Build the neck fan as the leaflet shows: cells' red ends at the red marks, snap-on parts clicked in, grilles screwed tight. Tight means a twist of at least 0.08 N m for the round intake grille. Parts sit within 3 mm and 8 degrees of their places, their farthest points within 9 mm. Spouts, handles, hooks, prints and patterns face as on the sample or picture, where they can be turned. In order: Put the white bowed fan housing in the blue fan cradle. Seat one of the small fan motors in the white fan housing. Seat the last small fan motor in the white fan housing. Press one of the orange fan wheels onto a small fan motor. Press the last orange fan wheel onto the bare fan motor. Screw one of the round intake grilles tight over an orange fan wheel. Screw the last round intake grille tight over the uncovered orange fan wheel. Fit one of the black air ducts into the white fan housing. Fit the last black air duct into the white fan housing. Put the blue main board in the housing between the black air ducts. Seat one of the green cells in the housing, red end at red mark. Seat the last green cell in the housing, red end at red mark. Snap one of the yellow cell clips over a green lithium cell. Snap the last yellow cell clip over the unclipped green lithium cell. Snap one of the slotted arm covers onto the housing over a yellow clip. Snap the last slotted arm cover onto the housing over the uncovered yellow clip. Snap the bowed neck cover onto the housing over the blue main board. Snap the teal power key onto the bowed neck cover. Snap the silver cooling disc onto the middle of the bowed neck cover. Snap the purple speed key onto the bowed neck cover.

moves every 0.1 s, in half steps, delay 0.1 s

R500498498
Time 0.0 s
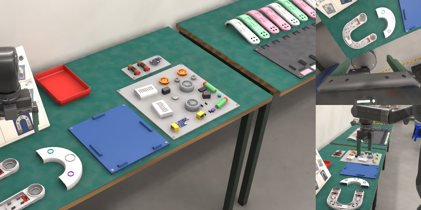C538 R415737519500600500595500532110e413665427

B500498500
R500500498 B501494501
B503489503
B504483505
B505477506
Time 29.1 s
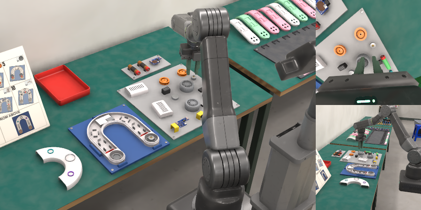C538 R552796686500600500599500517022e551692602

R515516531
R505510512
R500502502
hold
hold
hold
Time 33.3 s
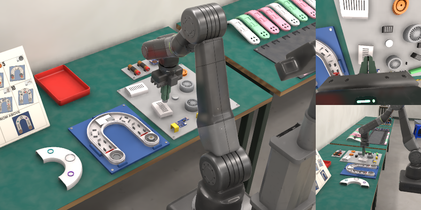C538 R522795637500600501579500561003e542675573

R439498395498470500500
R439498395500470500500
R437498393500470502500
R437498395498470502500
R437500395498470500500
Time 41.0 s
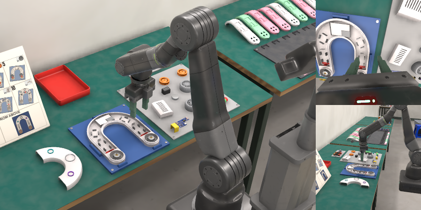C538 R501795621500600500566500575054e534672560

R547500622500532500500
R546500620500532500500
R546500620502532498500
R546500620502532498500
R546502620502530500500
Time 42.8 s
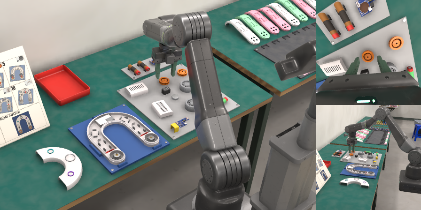C538 R525801684500600500595500532054e537698604

hold
hold
hold
R500516498
R500530496
R500532496
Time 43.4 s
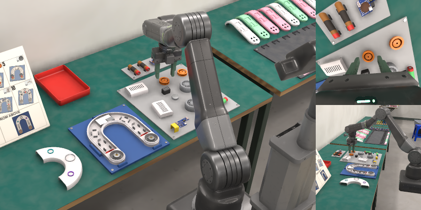C538 R524802684500600500595500532054e537698604

R500524498
R500512498
hold
hold
hold
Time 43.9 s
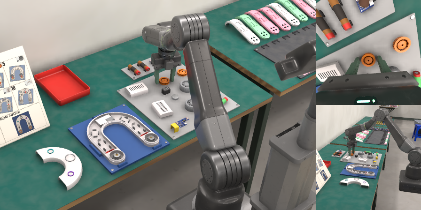C538 R524808684500600500595500532054e536700606

R500500498500500500482
hold
R500498498
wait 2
R500498498502500500494
hold
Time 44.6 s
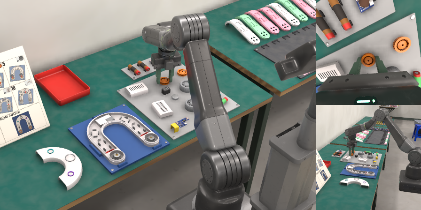C538 R524808684500600500595500532041e536701606

hold
hold
R500472498
R499446492
R494438454500494500500
R489452415500488500500
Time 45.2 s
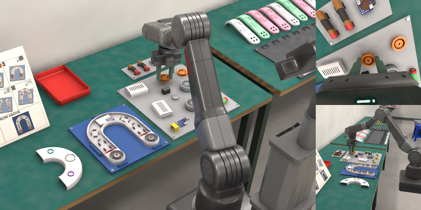C538 R524802684500600501595500532041e537698603

R484468389500482500500
R482486379498480500500
R481496375498478500500
R481498375498478500500
R481498375500478500500
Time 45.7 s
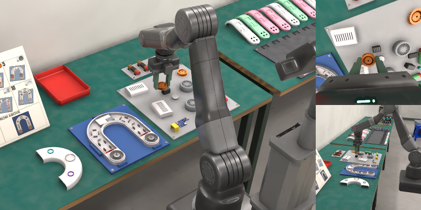C538 R520795655500600500588500547041e538681583

R481498375500478500500
R483498375498478500500
R483500375498478500500
R481500375500478500500
R482500379500478500500
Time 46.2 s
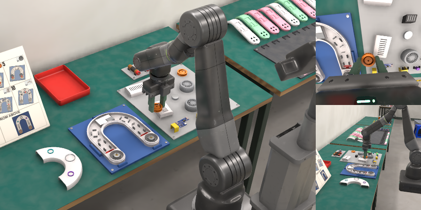C538 R515795622500600500577500564041e541671562

R485502393498482500500
R488504411498486500500
R491508437
R495510460
R496506482
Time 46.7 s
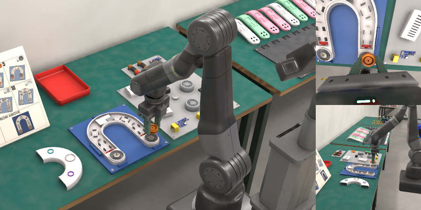C538 R512796595500600501567499575041e544666547

hold
hold
hold
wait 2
R502502502
hold
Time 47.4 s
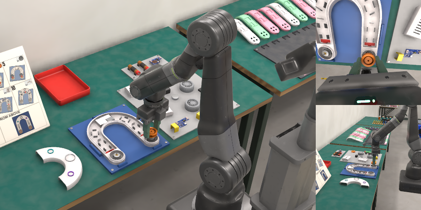C538 R511797593500600500567500575041e544666546

hold
hold
R500508500
R502518500500498500500
R502520500
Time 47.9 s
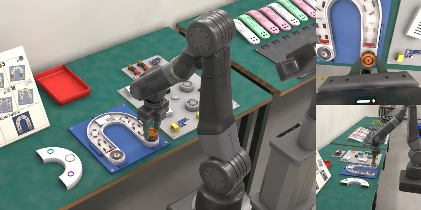C538 R511799594500600500567500575041e543666547

R500516500
R500508500
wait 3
R500500500500500500510
hold
hold
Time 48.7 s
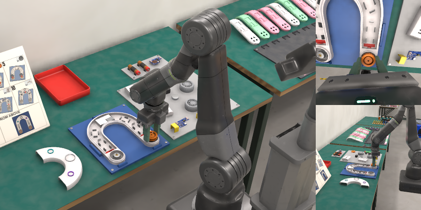C538 R511802594500600500566500575041e541667549

hold
hold
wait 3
R500486498
R500476500
R502480500
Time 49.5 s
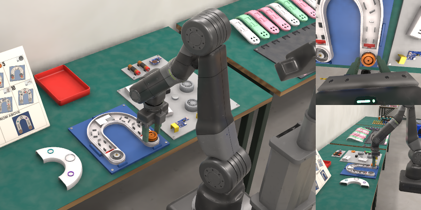C538 R511801594500600500566500575051e541667548

hold
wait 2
R500500498500500500460
R500500500500500500460
R500500500500500500460
hold
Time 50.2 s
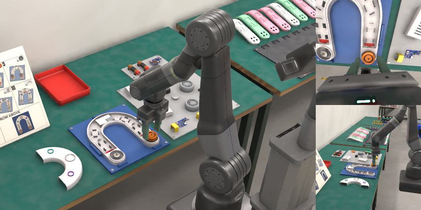C538 R511798594500600500566500575051e543667547

hold
R502498500500500500470
hold
hold
R500500498
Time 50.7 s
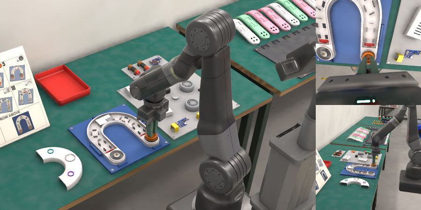C538 R511798594500600500566500575011e543667547

hold
hold
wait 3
R502504500
R502510500
R500516500
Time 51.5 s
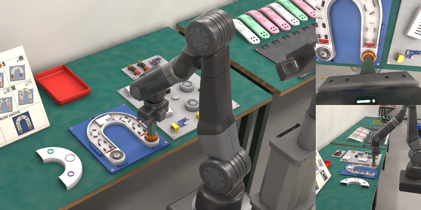C538 R511799594500600500566500575000e543667547

R500518500
R500524500
R500530500
R500530500
hold
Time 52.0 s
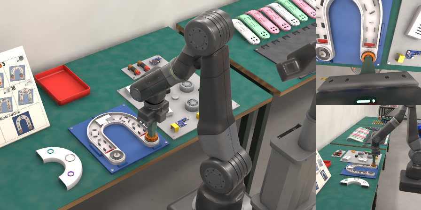C538 R511800594500600500566500575000e542667548

hold
R500510500
R500496500
R500492500
hold
hold
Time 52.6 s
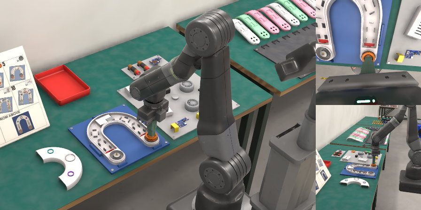C538 R511799594500600500566500575000e543667547

hold
R500496500500500500540
R502490504500500500540
R508482527500504500540
R517478557500506500540
R528482588500514500529
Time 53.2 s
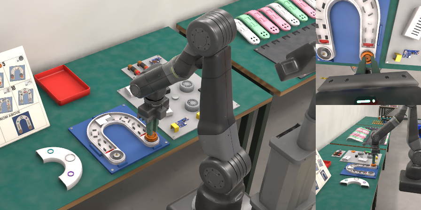C538 R512797596500600500567500574025e544666547

R533490608500520500500
R536498617502522500500
R536500617502524500500
R536500617502524500500
R538500619500524500500
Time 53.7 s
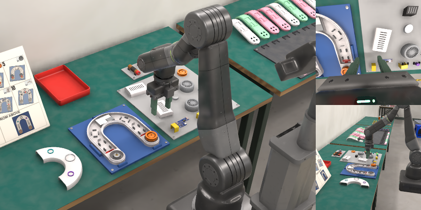C538 R520794624500600500579500562054e543670562

R538500617500524500500
R536500617502524500500
R536498617502524498500
R536498617502526498500
R536500615502524500500
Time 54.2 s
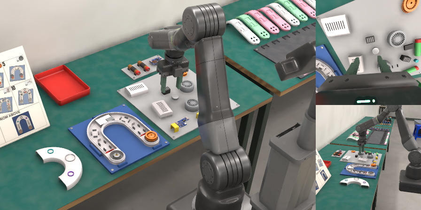C538 R530794657500600499591500542054e543680583

R536500615502524500500
R536502615502524500500
R534506612502522500500
R530514598500518500500
R525522578500514500500
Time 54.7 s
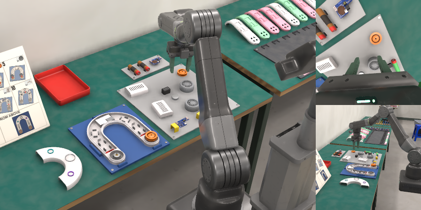C538 R540795689500600500598500521054e545696605

R514526549
R506524522
R501512506
R500504500502500500500
hold
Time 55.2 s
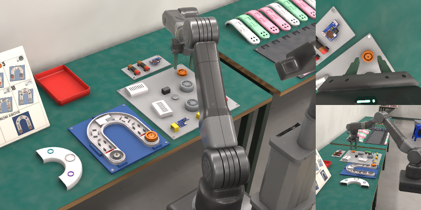C538 R543801701500600499599500515054e546708615

hold
hold
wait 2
R500496496
R497496494
hold
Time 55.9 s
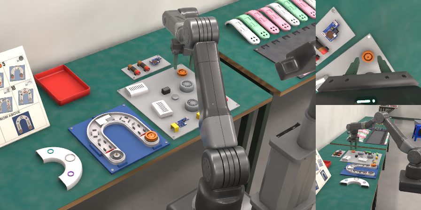C538 R543801701500600500599500515054e546708615

hold
hold
R500514498
R500530498
R500532498
R500522498
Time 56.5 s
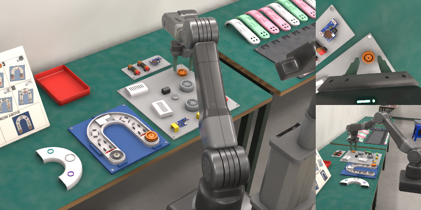C538 R543804701500600500599500515054e546709615

R500510498
R500502498
hold
hold
R500498498500500500481
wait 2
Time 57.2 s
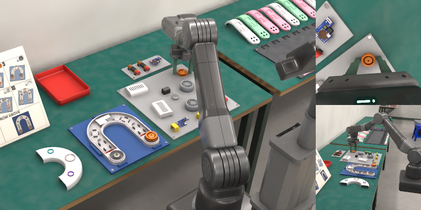C538 R543808701500600500599500515054e546710616

hold
hold
hold
R500498498502500500495
hold
R500498496500500500500
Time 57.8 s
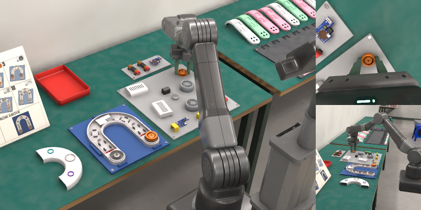C538 R543808701500600500599500515040e546710616

hold
R500498498
R500488498
R500472498
R492454483500498500500
R480440454500494500500
R465442425500486500500
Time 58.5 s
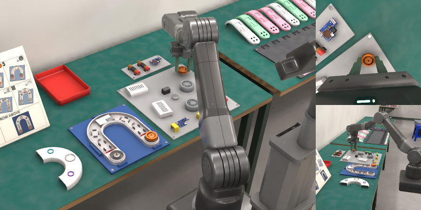C538 R543803699500600500599500515040e546707614

R453462402500478500500
R446484388500474500500
R446494384500472500500
R448498384500472500500
R448498384498470500500
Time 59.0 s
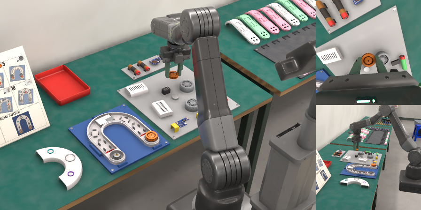C538 R531794674500600501594500534040e542688594

R446498384498470500500
R446498384500472500500
R446498384500472500500
R446498386498472500500
R446500386498472500500
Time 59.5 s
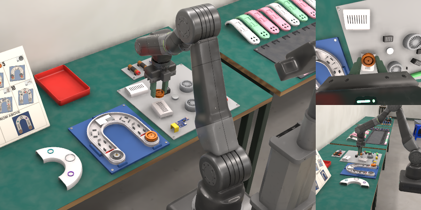C538 R516794643500600501581499559040e538676574

R448500386498472500500
R448498384500472502500
R448498384500472502500
R446498386498472500500
R446498386498472500500
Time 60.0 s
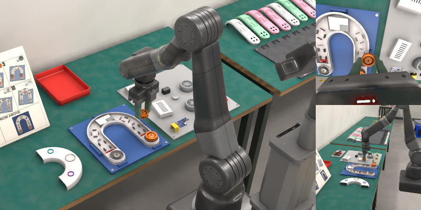C538 R502794612500600501563499578040e537670556

R446500386498472500500
R448500386498472500500
R451502394498476502500
R456504407498484502500
R466510431498490500500
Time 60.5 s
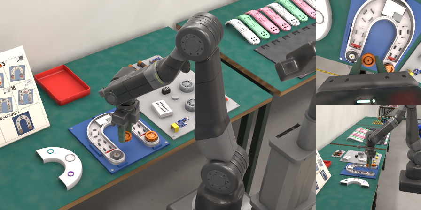C538 R488795581500600501541499591040e536668542

R476512456
R488512477
R495506490
R500500498500500502500
hold
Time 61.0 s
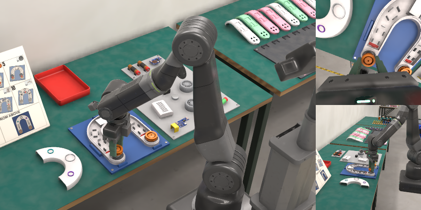C538 R482797570500600500537500593040e533668538

hold
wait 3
R502500502
R502500504
R502500502
hold
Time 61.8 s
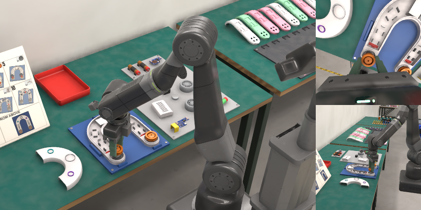C538 R482797570500600500537500593040e533668539

hold
R502510500
R502520500
R502520500
R500514500
R500508500
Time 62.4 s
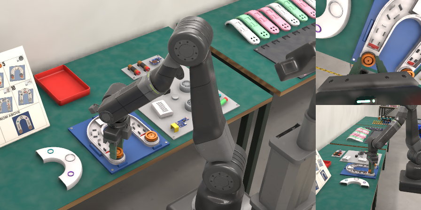C538 R483801570500600500537500593040e530669539

hold
hold
R502502500500500500510
hold
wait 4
R500500500
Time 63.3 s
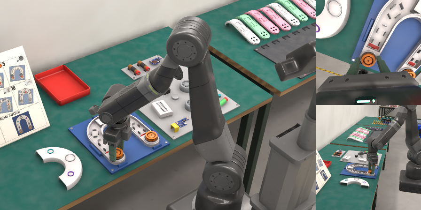C538 R483802570500600500537500593050e529669540

hold
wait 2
R502486500
R502474500
R502480500
hold
